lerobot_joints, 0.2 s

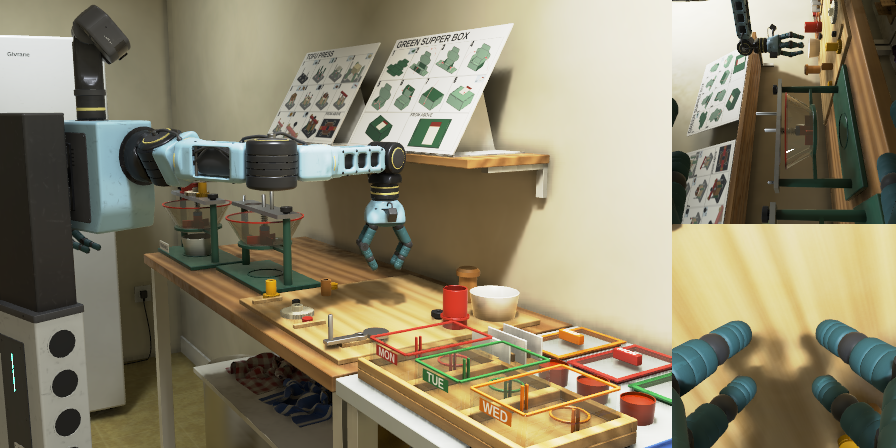R joints 117 91 -118 92 -90 89 42, 399 -532 116, 0 1 -100, -75 66 0, 34, tips 18 -25 131, 19 25 132, -19 25 131, -19 -25 131. L joints 71 129 -128 130 -13 76 39, 164 235 155, 21 -98 3, 3 -3 -100, 112, tips 19 66 131, 19 -66 131, -19 -66 131, -19 66 131. Torso joints 718. Base. Camera -824 -1454 448, 75 65 -16, 65 -76 -1
{"right_j1.pos": 117.2, "right_j2.pos": 91.2, "right_j3.pos": -118.2, "right_j4.pos": 92.0, "right_j5.pos": -90.1, "right_j6.pos": 88.8, "right_j7.pos": 42.3, "right_grip.pos": 31, "right_thumb_x.pos": 18.4, "right_thumb_y.pos": -25.2, "right_thumb_z.pos": 131.3, "right_index_x.pos": 18.6, "right_index_y.pos": 25.3, "right_index_z.pos": 131.5, "right_middle_x.pos": -18.6, "right_middle_y.pos": 24.9, "right_middle_z.pos": 131.1, "right_ring_x.pos": -18.6, "right_ring_y.pos": -25.0, "right_ring_z.pos": 131.0, "left_j1.pos": 71.4, "left_j2.pos": 129.0, "left_j3.pos": -128.3, "left_j4.pos": 130.3, "left_j5.pos": -12.7, "left_j6.pos": 76.0, "left_j7.pos": 39.3, "left_grip.pos": 100, "left_thumb_x.pos": 18.6, "left_thumb_y.pos": 66.1, "left_thumb_z.pos": 131.0, "left_index_x.pos": 18.6, "left_index_y.pos": -66.1, "left_index_z.pos": 131.1, "left_middle_x.pos": -18.6, "left_middle_y.pos": -66.1, "left_middle_z.pos": 131.1, "left_ring_x.pos": -18.6, "left_ring_y.pos": 66.1, "left_ring_z.pos": 131.0, "t1.pos": 717.7, "forward.pos": 0.0, "left.pos": 0.0, "turn_left.pos": 0.0}

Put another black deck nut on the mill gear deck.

{"right_j1.pos": 113.2, "right_j2.pos": 90.2, "right_j3.pos": -119.9, "right_j4.pos": 80.8, "right_j5.pos": -88.8, "right_j6.pos": 83.7, "right_j7.pos": 28.8, "right_grip.pos": 31, "right_thumb_x.pos": 18.4, "right_thumb_y.pos": -25.3, "right_thumb_z.pos": 131.2, "right_index_x.pos": 18.6, "right_index_y.pos": 25.4, "right_index_z.pos": 131.5, "right_middle_x.pos": -18.6, "right_middle_y.pos": 24.8, "right_middle_z.pos": 131.2, "right_ring_x.pos": -18.6, "right_ring_y.pos": -25.4, "right_ring_z.pos": 131.0, "left_j1.pos": 71.4, "left_j2.pos": 129.0, "left_j3.pos": -128.3, "left_j4.pos": 130.3, "left_j5.pos": -12.7, "left_j6.pos": 76.0, "left_j7.pos": 39.3, "left_grip.pos": 100, "left_thumb_x.pos": 18.6, "left_thumb_y.pos": 66.1, "left_thumb_z.pos": 131.0, "left_index_x.pos": 18.6, "left_index_y.pos": -66.1, "left_index_z.pos": 131.1, "left_middle_x.pos": -18.6, "left_middle_y.pos": -66.1, "left_middle_z.pos": 131.1, "left_ring_x.pos": -18.6, "left_ring_y.pos": 66.1, "left_ring_z.pos": 131.0, "t1.pos": 717.7, "forward.pos": 0.1, "left.pos": 0.0, "turn_left.pos": 0.0}
